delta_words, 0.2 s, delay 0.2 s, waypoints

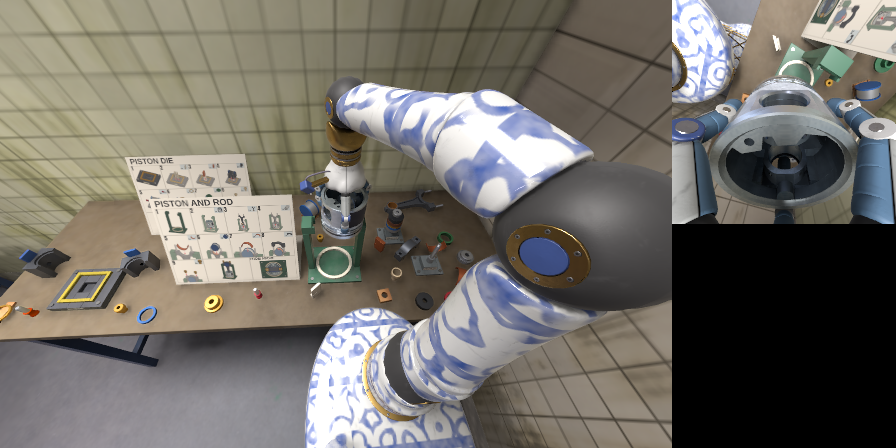R 18 409 379, 0 100 0, -3 0 100, 99, tips 0 -59 147, 52 30 147, -46 26 147. Base. Camera 751, 0 78 63, 100 0 0

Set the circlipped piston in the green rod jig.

R left 12 down 5 near 47 ccw 12 close 15t500536494i454474488m542476485 B500500500
